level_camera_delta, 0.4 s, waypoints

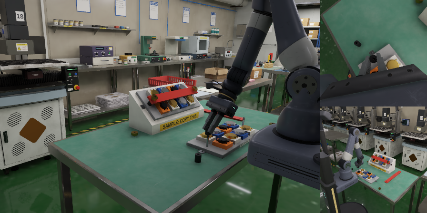R 188 318 862, -47 85 -24, -46 -1 89, 20. Base. Camera 404, 1 27 96, 100 -3 0

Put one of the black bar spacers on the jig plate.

R500510500500500500492 B500500500
